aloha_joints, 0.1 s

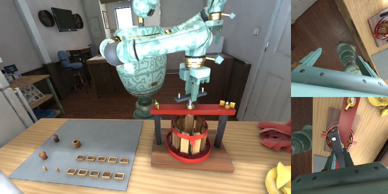R joints 97 24 -83 68 -134 122 -69, 575 -165 295, -1 -1 -100, 95 -32 0, 24. L joints 138 53 -109 111 158 -118 95, 399 255 427, 0 0 -100, 0 -100 0, 110. Torso joints 377. Base. Camera 840 -555 543, -73 49 -47, 59 80 -9
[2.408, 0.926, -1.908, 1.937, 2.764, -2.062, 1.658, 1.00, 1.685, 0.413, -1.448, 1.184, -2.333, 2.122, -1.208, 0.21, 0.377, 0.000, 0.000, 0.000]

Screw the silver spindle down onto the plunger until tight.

[2.409, 0.928, -1.908, 1.939, 2.764, -2.062, 1.658, 1.00, 1.689, 0.410, -1.450, 1.188, -2.339, 2.128, -1.190, 0.12, 0.377, 0.000, 0.000, 0.000]
